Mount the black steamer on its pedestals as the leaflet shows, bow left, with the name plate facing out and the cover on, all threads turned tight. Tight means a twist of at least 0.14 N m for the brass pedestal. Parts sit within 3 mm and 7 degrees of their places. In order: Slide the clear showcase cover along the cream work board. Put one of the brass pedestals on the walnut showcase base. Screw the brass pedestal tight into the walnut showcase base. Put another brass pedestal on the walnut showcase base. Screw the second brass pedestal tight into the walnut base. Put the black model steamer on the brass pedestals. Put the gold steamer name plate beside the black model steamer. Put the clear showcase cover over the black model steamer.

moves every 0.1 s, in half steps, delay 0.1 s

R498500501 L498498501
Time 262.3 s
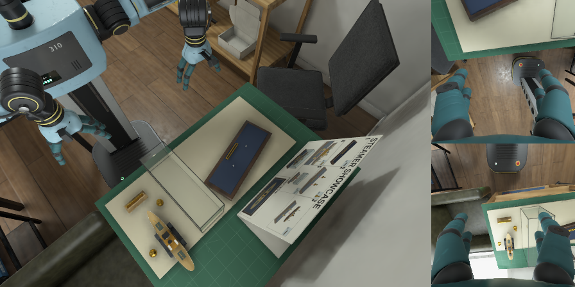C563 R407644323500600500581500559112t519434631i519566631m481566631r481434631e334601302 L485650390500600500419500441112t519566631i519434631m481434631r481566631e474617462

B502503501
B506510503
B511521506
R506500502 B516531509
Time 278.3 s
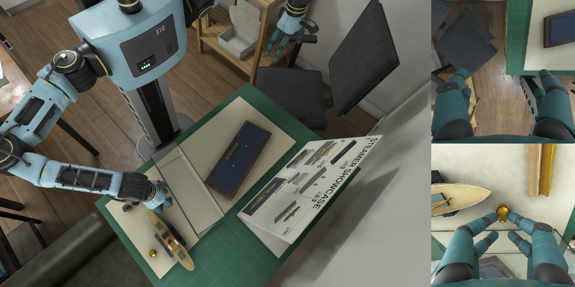C563 R452705299514599509446500584014t519485631i519515631m481516631r481484631e372631309 L559650421500600500428500431112t519566631i519434631m481434631r481566631e540617491

Rt500505500i500494500m500495500r500505500
Rt500501500i500494500m500495500r500505500
Rt500499500i500499499m500495500r500505500
Rm500495500r500505500
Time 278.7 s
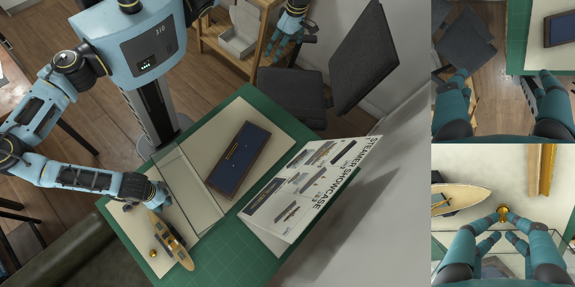C563 R452705299514599509446500584007t519488631i519511632m481510631r481490631e372631309 L559650421500600500428500431112t519566631i519434631m481434631r481566631e540617491

Rm500495500r500505500
Rt500504498i500493497m500496498r500503498
Rt500507497i500488496m500493496r500507496
hold
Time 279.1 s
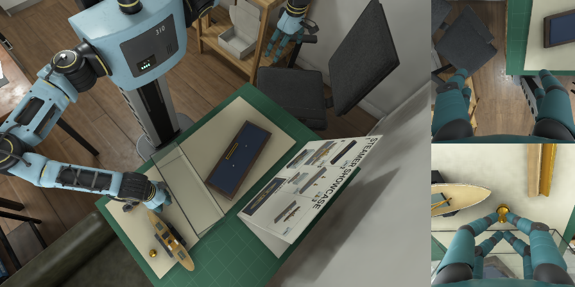C563 R452705299514599509446500584006t519488631i519510631m481507631r481493631e372631309 L559650421500600500428500431112t519566631i519434631m481434631r481566631e540617491

Ri500491497
hold
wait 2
R498494501
R498484501
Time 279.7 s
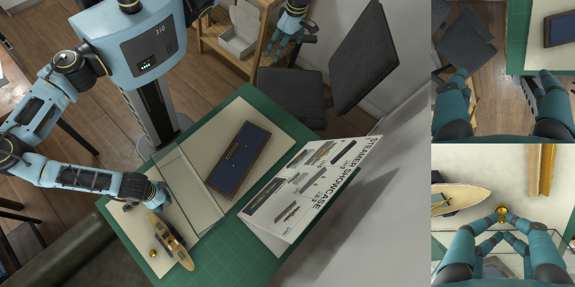C563 R452705299514599509446500584004t519488631i519508631m481506630r481494630e372631309 L559650421500600500428500431112t519566631i519434631m481434631r481566631e540617491

R499468502
R500440500
R500410500
R499380502
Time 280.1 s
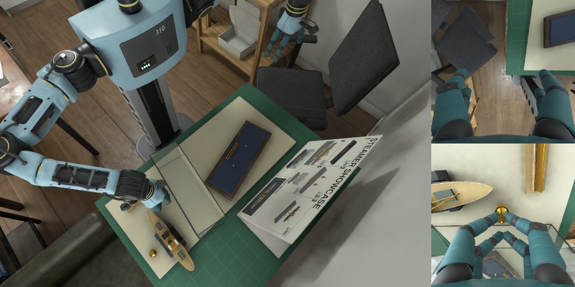C563 R452699299515598509446500584004t519488630i519508631m481506630r481494630e371630310 L559650421500600500428500431112t519566631i519434631m481434631r481566631e540617491

R499360502
R507350506e507466498
R517354513502498501500e521458493
R541376531e546462484
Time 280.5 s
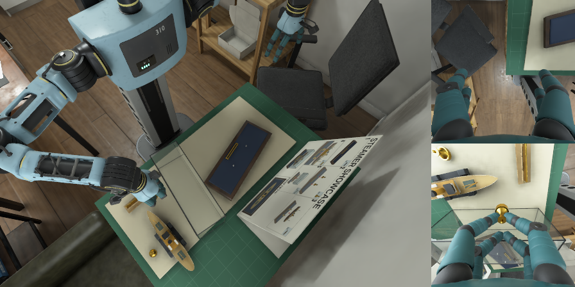C563 R453677300515598509446501584004t519488630i519508631m481506630r481494630e369626310 L559650421500600500428500431112t519566631i519434631m481434631r481566631e540617491

R567406548e571462479
R595444567e595466475
R613474578
R623496585
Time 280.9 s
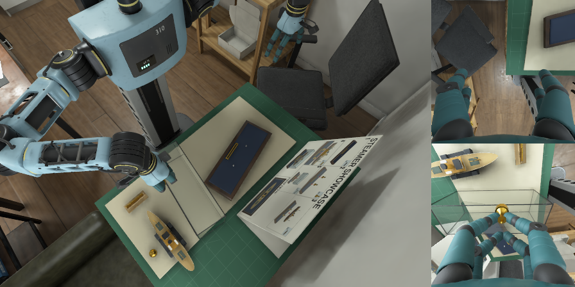C563 R464663307514599510446500584004t519488630i519508631m481506630r481494630e379620307 L559650421500600500428500431112t519566631i519434631m481434631r481566631e540617491

R626508588
R625516588
R623520587e628492510
R619524584e626492519
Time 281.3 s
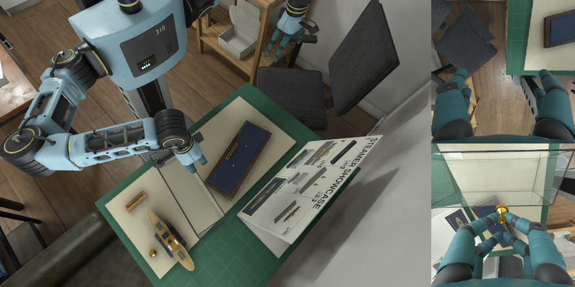C563 R485664321513599510446499584004t519488630i519508631m481506630r481494630e399617305 L559650421500600500428500431112t519566631i519434631m481434631r481566631e540617491

R616526581
R611530578
R608534575
R602538571
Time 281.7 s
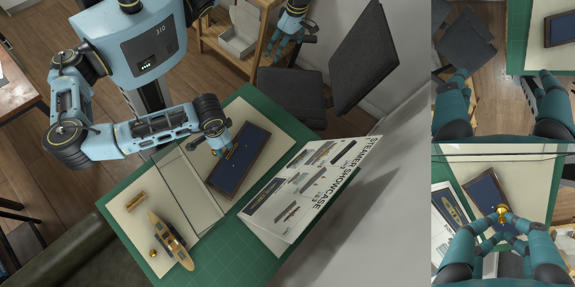C563 R504668334513599510445499584004t519488630i519508631m481506630r481494630e420617309 L559650421500600500428500431112t519566631i519434631m481434631r481566631e540617492

R599542568e604514557
R593550566
R589558561
R576570553t500505499i500491496
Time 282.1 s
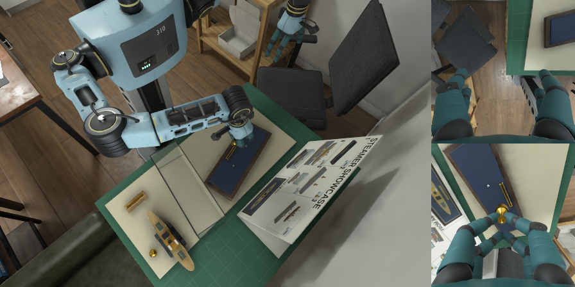C563 R520676345513599510445499584004t519488630i519508631m481506630r481494630e437619318 L559650421500600500428500431112t519566631i519434631m481434631r481566631e540617491

R563578543
R544570529
R524556517
R510534509
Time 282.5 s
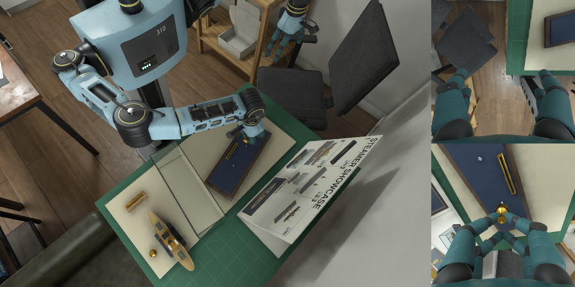C563 R531687352513599510445499584004t519488631i519508631m481506630r481494630e448626327 L560650421500600500428500431112t519566631i519434631m481434631r481566631e540617491

hold
hold
R498500499
hold
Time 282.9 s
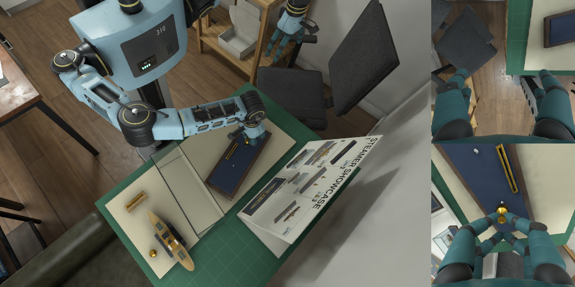C563 R532690353514598510446500584004t519488631i519508631m481506630r481494630e450628328 L559650421500600500428500431112t519566631i519434631m481434631r481566631e540617491

hold
R498504499
R496512499
R496522501
R496528501498500499500
R496530501
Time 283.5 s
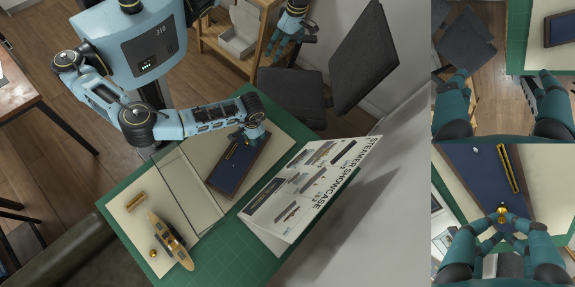C563 R532692353514598510446500584004t519488631i519508631m481506630r481494630e450629329 L559650421500600500428500431112t519566631i519434631m481434631r481566631e540617491

R496526499
R498520499
R498514499
R496510501
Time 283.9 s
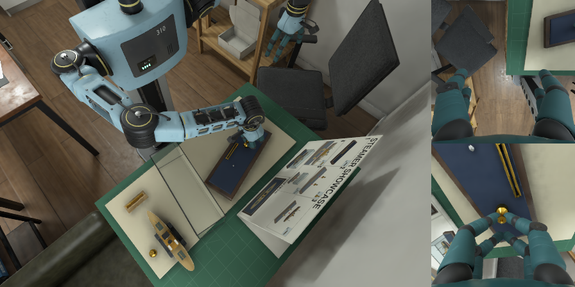C563 R532697353514599509446500584004t519488631i519508631m481506630r481494630e450631329 L559650421500600500428500431112t519566631i519434631m481434631r481566631e540617491

R496506501e501498502
hold
R498500499
hold
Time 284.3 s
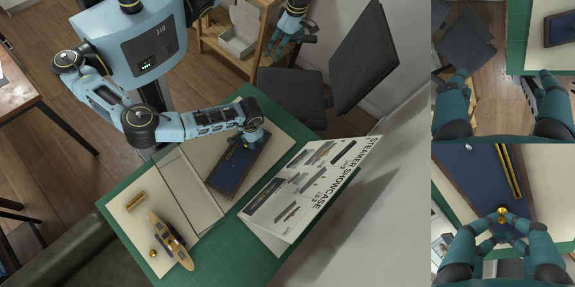C563 R532698353515599509446500584004t519488631i519508631m481506630r481494630e450631329 L559650421500600500428500431112t519566631i519434631m481434631r481566631e540617491

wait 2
Rt500502499i500494498m500497499r500502499
Rt500489503i500509503m500513504r500487504
Rt500472505i500530505m500528506r500472506
Rt500458503i500544504m500551503r500449503
